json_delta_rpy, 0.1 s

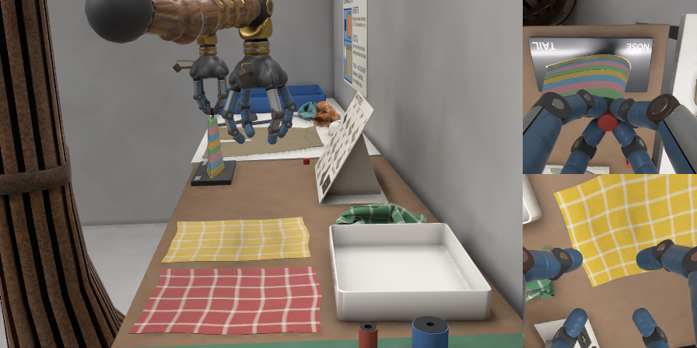R 420 -330 259, 0 0 -100, -17 99 0, 85, tips 0 -52 179, 51 0 179, 0 52 179, -52 0 179. L 468 354 223, 0 0 -100, -43 90 0, 14, tips 0 14 179, 18 0 179, 0 -19 179, -16 -1 178. Base. Camera 3 -1629 522, 29 92 -26, 95 -31 -4

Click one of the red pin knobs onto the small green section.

{"left": {"position": {"x": 0.0, "y": 0.0, "z": -1.3}, "grip": 0.00, "index": {"index_x": 0.0, "index_y": -0.8, "index_z": -1.0}, "middle": {"middle_x": 0.0, "middle_y": 0.0, "middle_z": -1.0}}}
